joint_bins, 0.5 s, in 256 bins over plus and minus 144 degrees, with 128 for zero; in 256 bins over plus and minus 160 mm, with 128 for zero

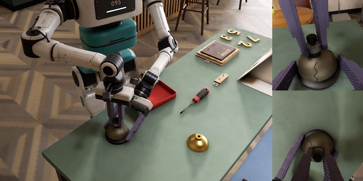R joints 92 36 -95 76 -87 86 -90, 556 -233 924, 0 0 -100, -78 -63 0, 25. L joints 45 -3 -58 66 -123 36 -25, 556 -232 867, 34 -81 -48, -92 -38 -1, 98. Torso joints 366. Base. Camera 1235 -550 1677, -67 40 -63, 52 85 -1

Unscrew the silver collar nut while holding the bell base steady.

127 128 129 128 127 129 75 0 128 128 128 128 128 128 128 176 128 128 128 128
